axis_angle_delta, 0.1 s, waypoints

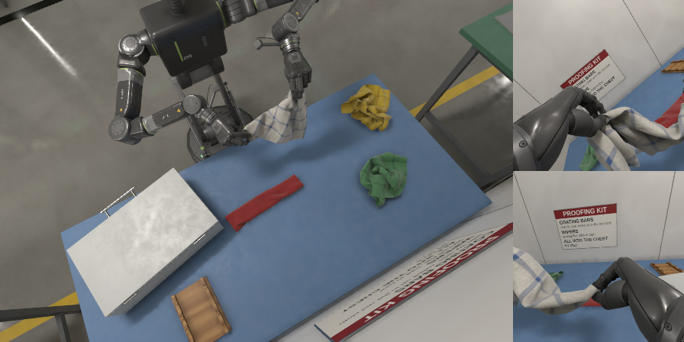R 556 4 1087, 40 66 -64, 92 -23 33, 0, tips 12 38 125, 25 44 124, 6 50 126, -10 43 56, -22 41 51. L 552 203 1200, 52 -13 -85, -82 19 -53, 0, tips 19 -45 122, 25 -58 125, 6 -53 123, -10 -43 56, -22 -42 51. Base. Camera 1054 -152 2019, -36 12 -92, 46 88 -6

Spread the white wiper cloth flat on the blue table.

right position: -0.5 -0.9 3.0; rotation: -0.87 -0.32 0.37 8.2; thumb: 0.6 3.1 -1.4; index: -0.6 -1.0 -0.5; middle: -0.1 -1.6 -0.9; ring: 0.0 -0.1 0.0; little: 0.1 -0.1 0.1
left position: -0.2 1.8 -1.0; rotation: 0.15 0.92 0.36 4.1; thumb: 0.0 -2.0 -1.0; index: -0.4 1.4 -0.6; middle: -0.1 0.9 -0.5; ring: 0.0 0.1 0.1; little: 0.0 0.0 0.0
base: 0.0 0.0 0.0
